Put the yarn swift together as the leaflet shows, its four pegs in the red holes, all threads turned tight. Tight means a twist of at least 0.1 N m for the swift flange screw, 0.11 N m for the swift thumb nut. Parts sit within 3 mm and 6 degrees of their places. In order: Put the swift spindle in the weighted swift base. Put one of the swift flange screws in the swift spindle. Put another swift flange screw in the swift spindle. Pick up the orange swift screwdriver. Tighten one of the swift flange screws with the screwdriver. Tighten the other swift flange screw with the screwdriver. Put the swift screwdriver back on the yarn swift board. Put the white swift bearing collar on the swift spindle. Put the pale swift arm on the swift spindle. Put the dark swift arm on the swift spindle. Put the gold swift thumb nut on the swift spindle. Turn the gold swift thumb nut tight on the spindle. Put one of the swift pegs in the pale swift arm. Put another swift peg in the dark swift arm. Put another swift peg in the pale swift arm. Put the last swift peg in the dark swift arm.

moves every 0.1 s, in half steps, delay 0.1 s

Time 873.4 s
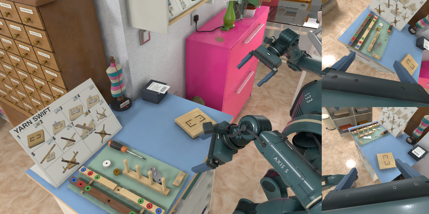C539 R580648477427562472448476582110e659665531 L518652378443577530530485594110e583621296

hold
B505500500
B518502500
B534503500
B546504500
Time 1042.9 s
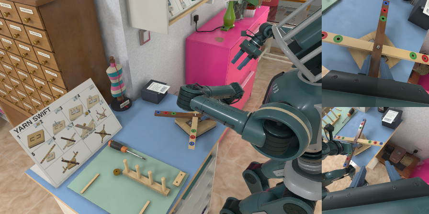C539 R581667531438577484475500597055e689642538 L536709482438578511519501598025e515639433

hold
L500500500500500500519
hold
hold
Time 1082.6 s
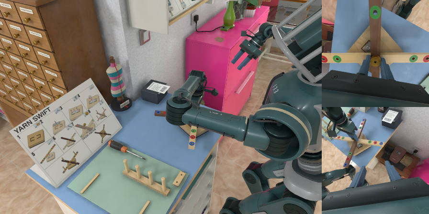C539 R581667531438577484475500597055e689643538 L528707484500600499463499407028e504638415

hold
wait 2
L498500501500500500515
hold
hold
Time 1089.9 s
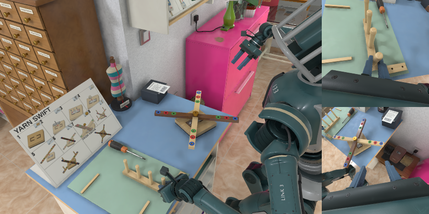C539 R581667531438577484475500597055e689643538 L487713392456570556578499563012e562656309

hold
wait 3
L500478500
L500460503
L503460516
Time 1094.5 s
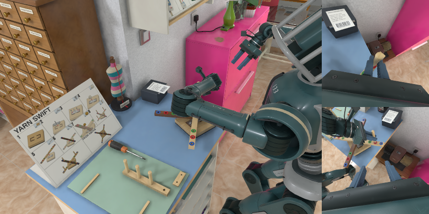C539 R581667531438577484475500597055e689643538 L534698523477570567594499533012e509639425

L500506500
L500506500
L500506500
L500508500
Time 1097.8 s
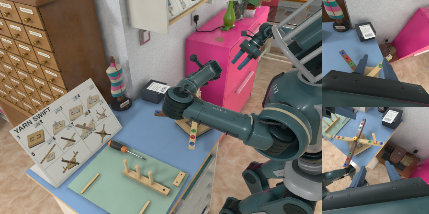C539 R581667531438576484475500597055e689643538 L520668497466570563588500548042e502619396

L437484411498486501500
L437490411498486501500e499506403
L440494409500486500500e506510403
L445498408500486500500e510518402
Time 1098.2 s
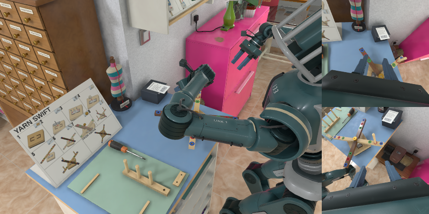C539 R581667531437576484475500597055e689643538 L506665479459570559582500557042e501621374

L446502404499486498500e518522401
L448506402499486498500e525526400
L451508403498486501500e530532403
L456512403498488501500e537540405
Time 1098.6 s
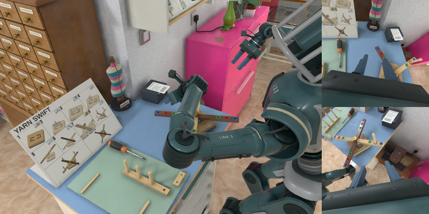C539 R581667531437576484475500597055e689643538 L496665461455570555577500564042e504625358

L460516400500488500500e548538406
L463518398500486500500
L467520400500486500500
L469526400498488501500
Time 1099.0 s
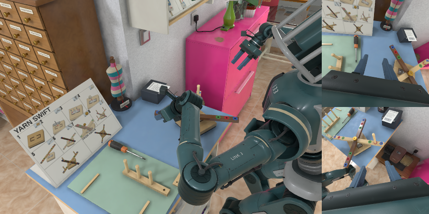C539 R581667531438576484475500597055e689643538 L487668440449570551571500571042e513634337

L474532399498488501500
L477540399500486500500
L481548403500486500500
L484556408499486498500
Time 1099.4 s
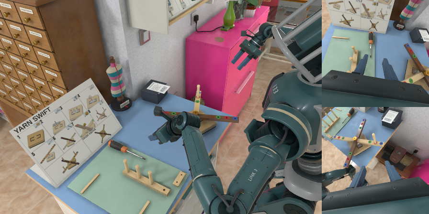C539 R581667531437576484475500597055e689643538 L481676416444570545563500578042e534647318

L488566415499486498500
L491576428500488500500e567520471
L497578447498490501500e548516482
L500572463498490501500e529512491
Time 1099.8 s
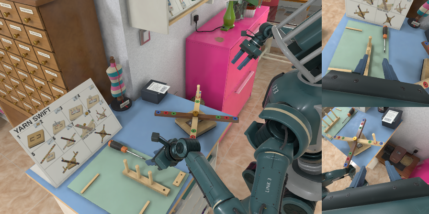C539 R581667531437576484475500597055e689643538 L478690400441570540555500583042e548651312

L503552479
L504534489500496500500
L502516496
hold
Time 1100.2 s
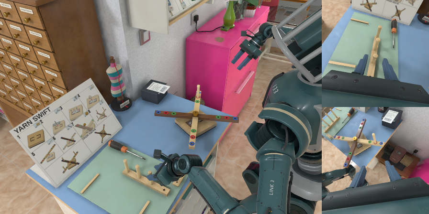C539 R581667531438577484475500597055e689643538 L478700396439570537552500586042e550652311

hold
hold
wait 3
L496512501
L493524504502500499500
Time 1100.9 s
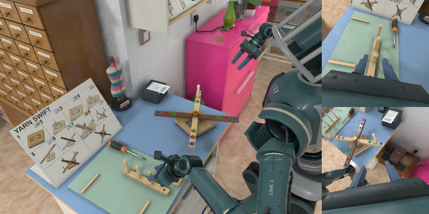C539 R581667531438576484475500597055e689643538 L478700396439570537552500586042e549652311

L490534506
L487540509500500497500
L485540507
L488534508
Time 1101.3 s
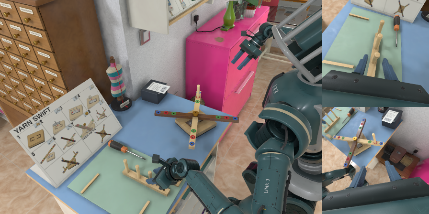C539 R581667531438577484475500597055e689643538 L476708397440570537552499586042e543651313

L491526505e477490510
L494520502e482490507
Le490490503
hold
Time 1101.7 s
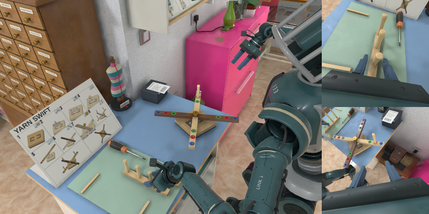C539 R581667531438577484475500597055e689643538 L474713398440571537552499586042e540650315

L500500500
L498500501500500500460
L500500500500500500460
L500500500500500500463
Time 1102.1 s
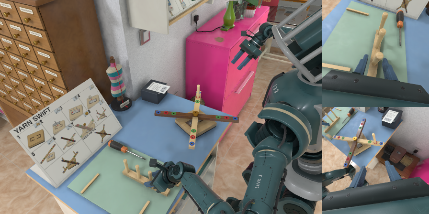C539 R581667531438577484475500597055e689643538 L474713399440571537552499586032e539649315

hold
hold
hold
hold
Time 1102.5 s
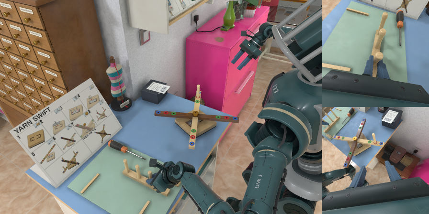C539 R581667531438577484475500597055e689643538 L474713398440571537552499586012e539649315

hold
L500478500
L500460503
L503460516
L505468533500502500500
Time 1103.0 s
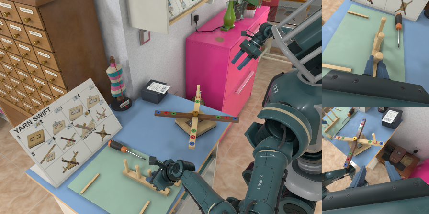C539 R581667531438576484475500597055e689643538 L474708399440571537552499586012e540649315

L508464562501506502500
L513462589500510500500
L516464605500510500500
L517472609500512500500
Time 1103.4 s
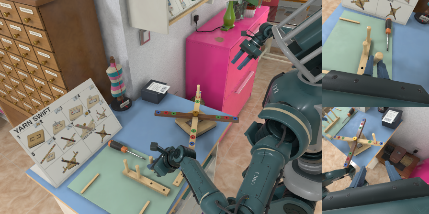C539 R581667531438577484475500597055e689643538 L476701413442571540556499583012e527644323

L518476611500512500500
L517480612500512500500
L517484612500514500500
L517486609500514500500
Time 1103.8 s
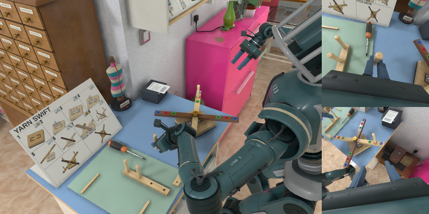C539 R581667531438577484475500597055e689643538 L481696437445571545563500578012e510637342

L517486612500514500500
L517490612500512500500e456476609
L517494612501512502500e465478606
L518494611501512502500e475482603
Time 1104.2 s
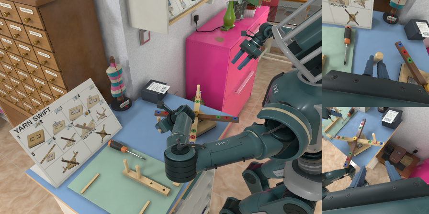C539 R581667531438577484475500597055e689643538 L484694460449571549570500572012e500632365

L517498609500512500500
L519502608500512500500
L516506599500510500500
L512510582502508499500e502502580
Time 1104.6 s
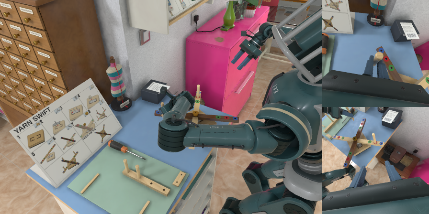C539 R581667531438577484475500597055e689643538 L489694483454571553576500566012e498632387

L507516552
L504518523501502502500
L501512504
hold
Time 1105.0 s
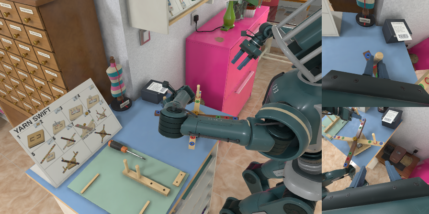C539 R581667531438577484475500597055e689643538 L490697493455571555577500563012e499633394

L499500498
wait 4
L500502500
L500502500499500498500
L500504500
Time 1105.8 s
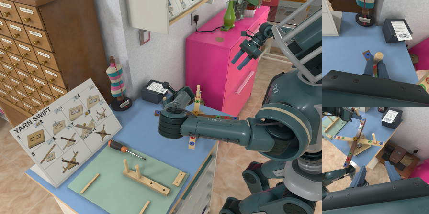C539 R581667531438577484475500597055e689643538 L490698493455571555577500563012e499633394

L501508502
L503510500
L500508500
L500506500
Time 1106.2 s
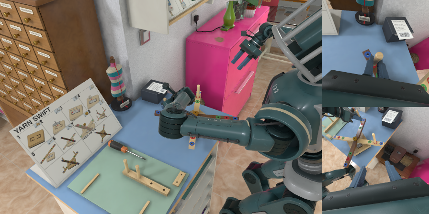C539 R581667531438577484475500597055e689643538 L490699493455571554577500563012e499634395

L500506500
L500508500
L500510500
L500512500
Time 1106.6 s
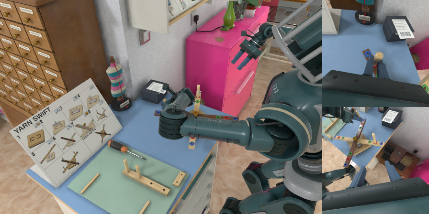C539 R581667531438577484475500597055e689643538 L490701493456571554577500563012e499635395

L500512500
L500510500
L500506500
L502504499
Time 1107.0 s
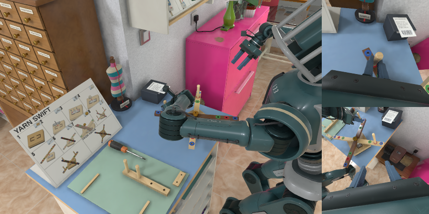C539 R581667531438577484475500597055e689643538 L490703493455571554577500563012e498636395

hold
hold
hold
L500500500500500500522
hold
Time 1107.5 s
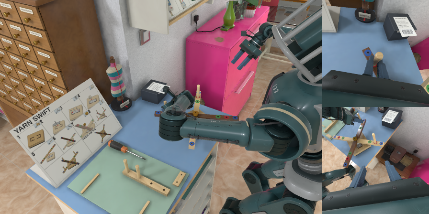C539 R581667531438577484475500597055e689643538 L490703493455571554577500563012e498637395

hold
hold
hold
hold
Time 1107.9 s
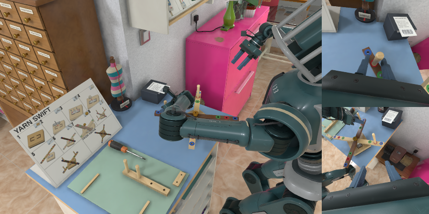C539 R581667531438577484475500597055e689643538 L490703493455571554577500563034e498637395

hold
hold
L519464479
L534430460500500500508e500458460
L524428466500498500500e503454466
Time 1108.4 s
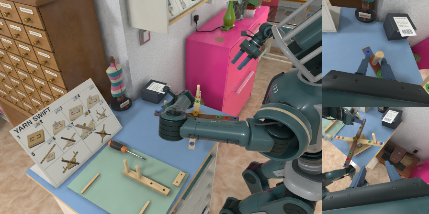C539 R581667531438577484475500597055e689643538 L493698490456571555577500563034e498633390

L506444479498494501500
L492438478497488500500
L484418463499484498500
L479418439500482500500e510460444
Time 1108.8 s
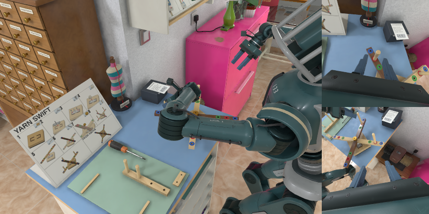C539 R581667531438577484475500597055e689643538 L494687485453571552575501567042e499627387

L472438418500482500500e513472429
L468460407499480498500e512492416
L464476399499478498500e515504413
L464492396500478500500e520510412
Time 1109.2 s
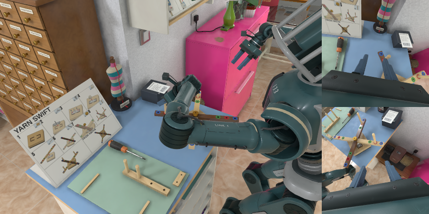C539 R581667531437576484475500597055e689643538 L488673469447572545565500576042e501622372

L464504394499478498500
L464516394499478498500
L464522396499478498500
L465530398499478498500
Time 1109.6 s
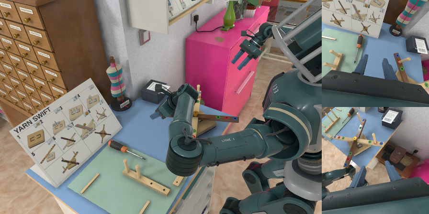C539 R581667531437576484475500597055e689643538 L480673444440572535550500587042e507628348

L465536398498476501500
L468544401498478501500
L469550405499478498500
L471558411499480498500
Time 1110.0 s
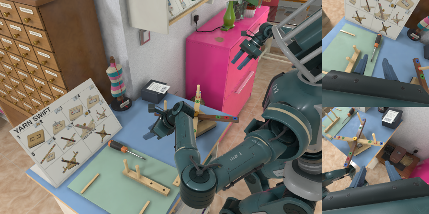C539 R581667531438576484475500597055e689643538 L472681423435572524535500594042e516638334

L474564417500480500500
L478566432500484500500
L484562451499486498500
L490550469499490498500
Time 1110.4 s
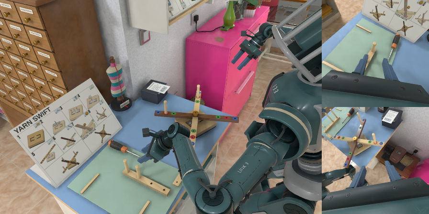C539 R581667531438576484475500597055e689643538 L467693409433573517524500597042e522642328

L497532484500494500500
L499516493
hold
hold
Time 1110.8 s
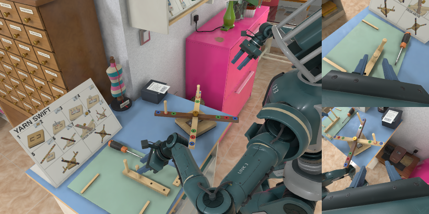C539 R581667531438577484475500597055e689643538 L466701404433573513519500598042e522643327

hold
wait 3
L496510501
L491522502
L487536503
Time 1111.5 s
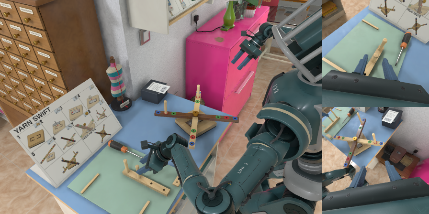C539 R581667531438576484475500597055e689643538 L465703405433573513519500598042e521642328

L487542503
L487540503
L486534502
L489526502
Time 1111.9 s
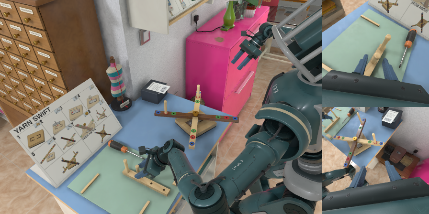C539 R581667531438577484475500597055e689643538 L462711405433573513519500598042e518642331

L493518501
L497510500
hold
L500500500
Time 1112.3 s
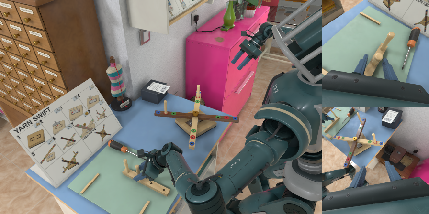C539 R581667531438577484475500597055e689643538 L461714405433573513519500598042e517642333

L500500500500500500460
L500500500500500500460
L500500500500500500463
hold
hold
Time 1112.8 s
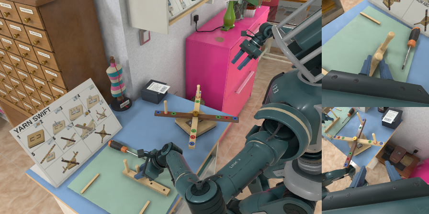C539 R581667531438577484475500597055e689643538 L461714405433573513519500598014e517642333

hold
hold
hold
L500478500
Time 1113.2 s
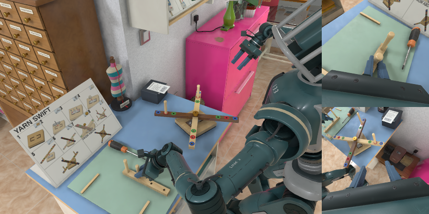C539 R581667531438577484475500597055e689643538 L461714405433573513519500598012e517642333

L501458502
L508458509
L516466518500498500500
L534464537500496500500
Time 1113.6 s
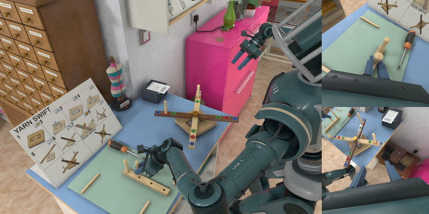C539 R581667531438576484475500597055e689643538 L461707406433573513519500598012e518642331

L551458554500494500500
L562462563500492500500
L567470566500492500500e452478567
L570478566500494500500e450472580
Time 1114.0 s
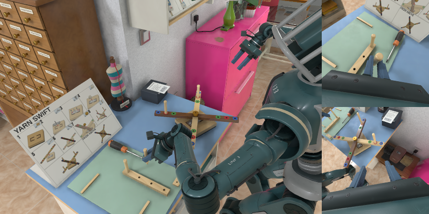C539 R581667531438577484475500597055e689643538 L473698417432573510514500599012e510639341

L573480567500494500500e452478591
L579484564499492498500e454484603
L580488560499492498500e460488608
L583490558500494500500e468490614
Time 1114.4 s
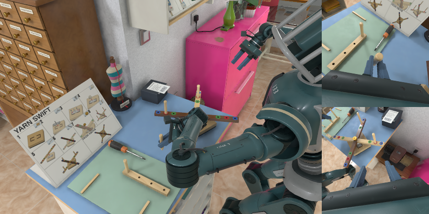C539 R581667531438577484475500597055e689643538 L490694431432573506509500600012e501635362

L587494555500494500500e476494620
L587498552500494500500e487484629
L585502551502494499500e504470636
L576508543500494500500e514462627
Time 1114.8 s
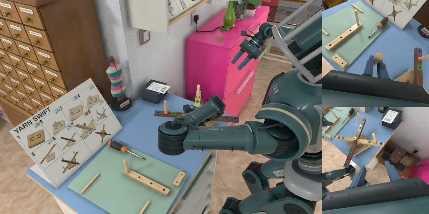C539 R581667531438577484475500597055e689643538 L506693440431573503505500600012e498633383

L561512535e520466604
L537516521500498497500e516484562
L515518508500498497500
L503514500
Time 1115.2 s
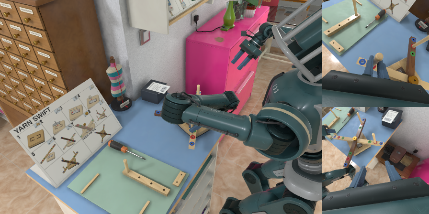C539 R581667531438576484475500597055e689643538 L519696447431573501502501600012e502627405

L500506500
hold
hold
hold
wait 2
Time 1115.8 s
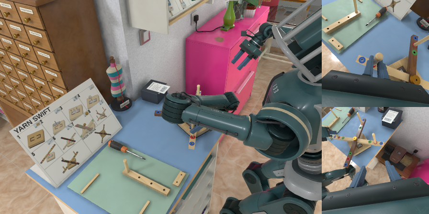C539 R581667531438577484475500597055e689643538 L519697447432573501502501600012e502628405

hold
L499502498
L499504498
L502508499
L502508499
L500506500
